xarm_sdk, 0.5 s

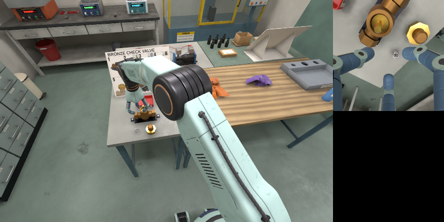R 558 303 945, 0 -1 -100, -98 -19 0, 47, tips 0 -32 147, 27 15 146, -27 16 146. Camera 47 202 1534, 63 -7 -77, -11 -99 0
arm.set_servo_cartesian([557.8, 302.6, 944.9, 179.7, -0.3, -79.1])
arm.set_gripper_position(281)
arm.move_thumb(0.0, -31.8, 146.6)
arm.move_index(27.4, 15.2, 146.1)
arm.move_middle(-27.0, 15.8, 146.3)

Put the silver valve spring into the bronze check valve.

arm.set_servo_cartesian([505.1, 328.9, 865.5, 179.4, -0.2, -74.5])
arm.set_gripper_position(282)
arm.move_thumb(0.0, -31.9, 146.8)
arm.move_index(27.7, 15.4, 146.0)
arm.move_middle(-27.1, 16.0, 146.2)
